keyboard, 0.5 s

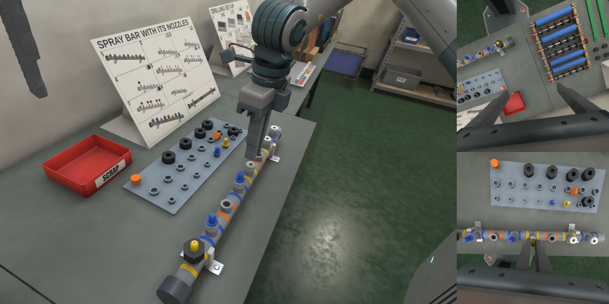R 91 351 457, 0 100 0, 54 0 84, 12. L -258 151 238, 0 100 0, -63 0 -78, 128. Base. Camera 470, 6 61 79, 99 -10 0

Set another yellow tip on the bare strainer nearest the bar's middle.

R> f14 x12
